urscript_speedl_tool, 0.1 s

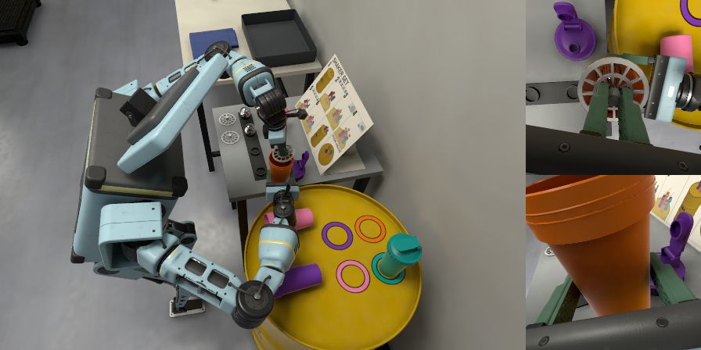R 69 970 727, -4 21 98, 100 0 4, 71. L 72 842 728, 22 98 -1, -5 0 -100, 12. Base. Camera 1078, 1 80 60, 100 -1 0

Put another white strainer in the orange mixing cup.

speedl(in_tool([0.000, 0.000, 0.000, 0.00, 0.00, 0.00]), a=5) # right
rq_move(113) # right
speedl(in_tool([-0.027, 0.000, 0.058, 0.00, 0.00, 0.00]), a=5) # left
rq_move(255) # left
set_base([0.000, 0.000, 0.00])
